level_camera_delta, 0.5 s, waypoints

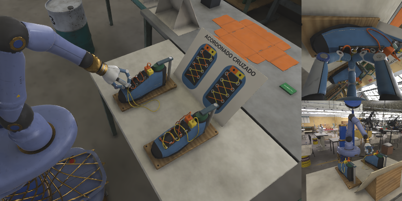R -104 747 673, 71 71 6, 70 -71 8, 1, tips 0 -11 133, 9 5 132, -3 2 133. Base. Camera 856, 0 79 61, 100 0 0

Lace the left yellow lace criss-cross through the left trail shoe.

R499499505500500500499t500502498i497499499m502498498 B500500500
